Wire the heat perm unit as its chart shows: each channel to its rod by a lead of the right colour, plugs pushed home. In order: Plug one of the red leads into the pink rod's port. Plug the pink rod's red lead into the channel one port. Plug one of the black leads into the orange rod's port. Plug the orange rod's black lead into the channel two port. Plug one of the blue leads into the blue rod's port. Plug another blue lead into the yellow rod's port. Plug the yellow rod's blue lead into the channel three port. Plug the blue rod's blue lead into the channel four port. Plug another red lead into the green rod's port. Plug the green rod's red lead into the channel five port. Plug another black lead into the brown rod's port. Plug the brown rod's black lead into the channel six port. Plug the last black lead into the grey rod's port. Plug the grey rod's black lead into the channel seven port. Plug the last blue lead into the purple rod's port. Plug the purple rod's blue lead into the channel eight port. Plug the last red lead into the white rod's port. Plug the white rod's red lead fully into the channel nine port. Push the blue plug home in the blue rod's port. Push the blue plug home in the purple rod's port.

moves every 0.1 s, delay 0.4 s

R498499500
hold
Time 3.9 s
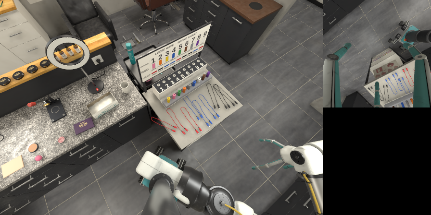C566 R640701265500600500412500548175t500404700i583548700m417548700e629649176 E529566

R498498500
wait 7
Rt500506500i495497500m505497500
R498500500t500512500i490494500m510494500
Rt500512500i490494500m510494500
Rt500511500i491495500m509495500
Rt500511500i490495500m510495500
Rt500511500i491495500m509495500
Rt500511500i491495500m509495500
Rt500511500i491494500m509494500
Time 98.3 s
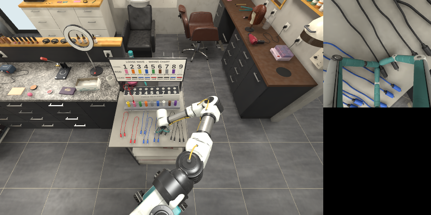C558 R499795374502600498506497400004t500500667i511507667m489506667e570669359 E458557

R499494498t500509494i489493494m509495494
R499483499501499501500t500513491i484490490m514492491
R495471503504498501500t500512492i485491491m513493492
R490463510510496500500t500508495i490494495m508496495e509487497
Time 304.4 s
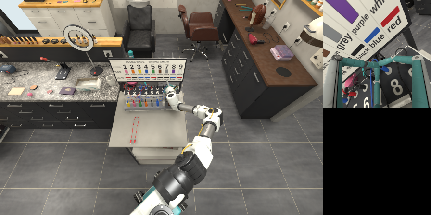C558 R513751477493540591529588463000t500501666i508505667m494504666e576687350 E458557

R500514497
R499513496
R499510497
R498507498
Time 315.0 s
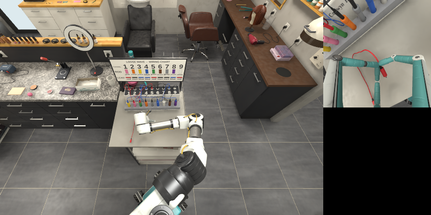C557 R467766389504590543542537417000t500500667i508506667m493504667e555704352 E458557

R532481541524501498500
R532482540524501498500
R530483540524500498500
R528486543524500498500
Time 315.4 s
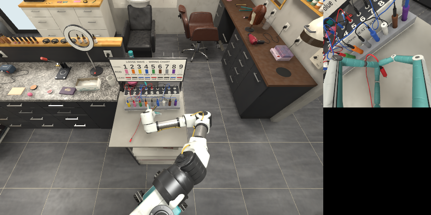C558 R480757406506577564542556429000t500500667i508506667m493504667e565697352 E458557

R524490547524500498500
R517497546520501499500
R512502542515500499500i492495495m507496496
R511504529509500499500i493495496
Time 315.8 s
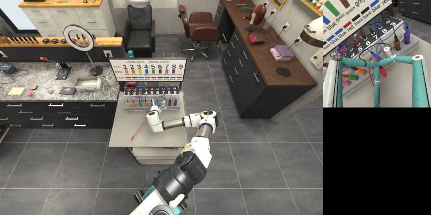C558 R491750422509556582543573446000t500500667i508506667m493504667e572693350 E458557

R515504517
R514503506
hold
hold
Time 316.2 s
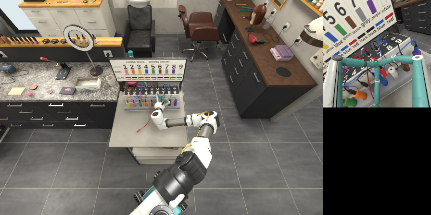C558 R497747438510535593544583464000t500500667i508506667m493504667e573694349 E458557

hold
hold
R501500497
R503502496
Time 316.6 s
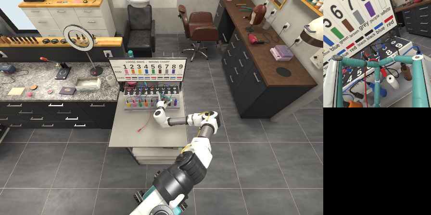C558 R502749443510531595545583468000t500500667i508505667m493504667e574693348 E458557

R504503496
R504503496
R503503498
R501504499
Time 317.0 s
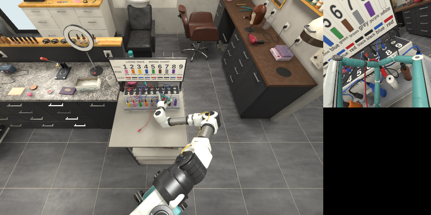C558 R502749443510531594545583468000t500500667i508505667m493504667e574693348 E458557

R500505501
R498507502
R498507503
R498506502
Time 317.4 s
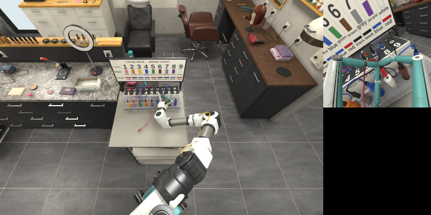C558 R503750442510531594545583468000t500500667i508505667m493504667e575693348 E458557

R499503499
R498502495t500507495i491494494m508495495
R498500493t500509494i489493493m510494494
R498500492500499499500t500510493i487493492m511493493
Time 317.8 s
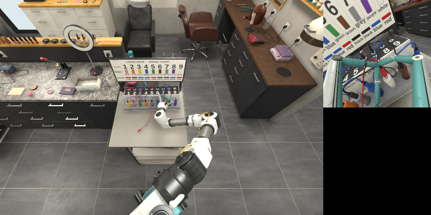C558 R503753443510531594545583468000t500500667i508505667m493504667e574695348 E458557

R498500492t500512492i486492491m513492491
R498500492t500513491i485491490m514492490
R498501493500500499500i484491490m515491490
R498502493
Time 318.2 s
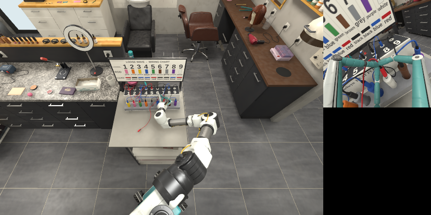C558 R503754443511531594545583468000t500500667i508505667m493504666e573695348 E458557

R498505494500500499500t500513491
R499509495
R500513497
R501515498
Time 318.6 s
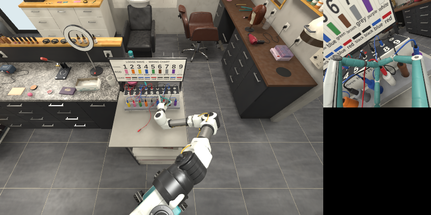C557 R502753442510531595546583468000t500500666i507504666m494504666e573695348 E458557

R501516498
R500514498
R500512496
hold
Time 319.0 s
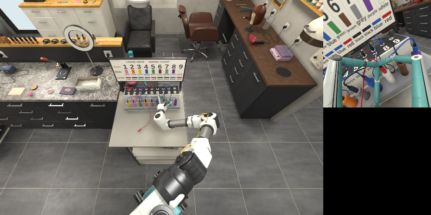C557 R502754441510531595546583468000t500500666i508503666m494503666e573696348 E458557

R501505498
R501501499
R501498500
R501496500i482499491
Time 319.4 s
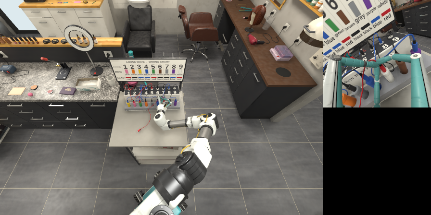C557 R502757442510531595546583468000t500500666i510497665m494503666e572698349 E458557

hold
hold
hold
hold
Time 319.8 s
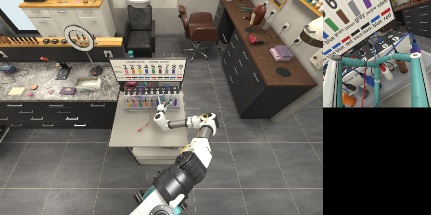C557 R502757441510531594546583468000t500500666i510497665m494503666e573697348 E458557

hold
Rt500510493i485496492m513492492
R500499498t500498497i494501497m504497496
Rt500485501i504507501m494503501
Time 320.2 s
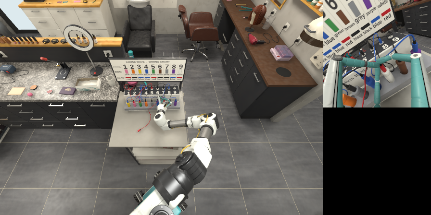C557 R502756441510531594546583468000t500501666i510498665m494504666e573697347 E458557

R500499498t500481502i505512502m491505502
R500499495t500482503i505513502
R499499493i504510502m495503501
R499496490t500496501i501502501
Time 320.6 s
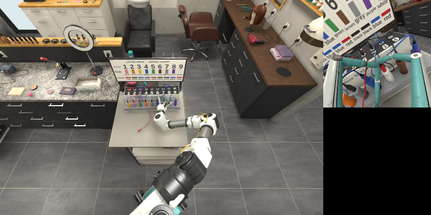C558 R502756440510531594546583468000t500501666i511497665m493504666e573697347 E458557

R498495487i500499500
R498492484i499498500
R497490481t500501500
R493487477498502501500
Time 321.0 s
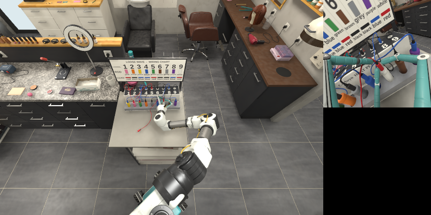C558 R502757439510531594546583468026t500480667i516511667m485509667e573697347 E458557

R488486472495504503500
R481488469490508506500
R476492467487511509500t500501500e483510505
R474496469485513510500t500501500
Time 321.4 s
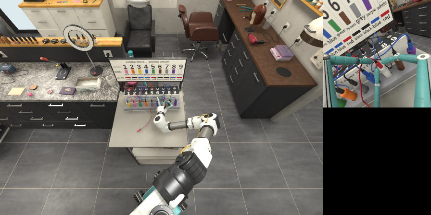C558 R501755435510531594546582468026t500480668i516510668m484509668e574697346 E458557

R473498470484514510500
R473499471483514510500
R473500470483514511500
R472502470484514510500
